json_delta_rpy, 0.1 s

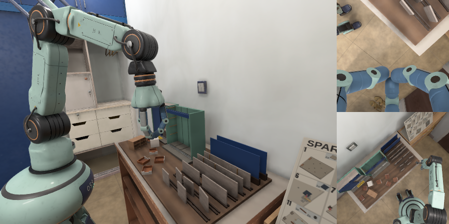R 404 -241 314, 3 1 -100, 56 -83 1, 2, tips 0 -14 143, 6 2 142, -6 2 142. Base. Camera 388 -682 476, 15 97 -21, 98 -17 -8

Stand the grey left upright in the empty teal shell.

{"arm": {"position": {"x": 2.9, "y": -8.2, "z": -2.8}, "rotation": {"roll": 0.3, "pitch": -0.5, "yaw": -6.5}, "grip": 0.04, "thumb": {"thumb_x": 0.0, "thumb_y": -11.0, "thumb_z": 6.2}, "index": {"index_x": 15.8, "index_y": 9.4, "index_z": 8.5}, "middle": {"middle_x": -15.8, "middle_y": 8.4, "middle_z": 8.5}}}
